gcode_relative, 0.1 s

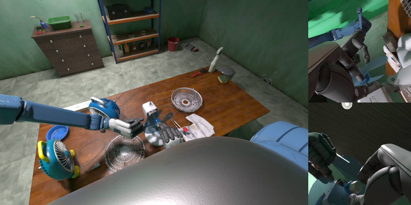R 451 -223 229, 100 3 0, 0 0 100, 26, tips 21 33 176, 22 100 178, 9 61 105, -14 57 93, -30 55 85. L 527 -141 236, 25 -94 -22, 97 25 5, 3, tips 22 -49 176, 22 -84 179, 9 -62 105, -14 -57 94, -30 -55 85. Camera 126 -33 915, 58 -27 -77, -42 -91 0

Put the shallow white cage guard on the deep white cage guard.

T1 G91 G1 X-8.7 Y-1.1 Z-0.1 A0.0 B0.0 C0.0 S34.0
T1 M100 (thumb) 0.0 -1.5 0.0
T1 M100 (index) 0.0 1.0 0.0
T2 G91 G1 X-1.4 Y5.1 Z1.4 A0.0 B0.0 C0.0 S3.5
